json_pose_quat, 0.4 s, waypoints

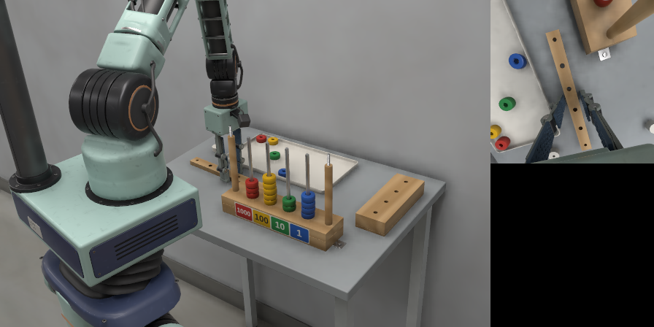R 432 236 25, -1 0 -100, -99 -12 1, 36. Base. Camera -379 -819 781, 55 68 -49, 75 -66 -7
{"arm": {"position": [0.432, 0.236, 0.025], "rotation": [0.003, 0.747, -0.665, -0.002], "gripper": 0.036}, "base": [0.000, 0.000, 0.000]}

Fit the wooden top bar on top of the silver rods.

{"arm": {"rotation": [0.003, 0.744, -0.668, -0.002], "gripper": 0.000}}
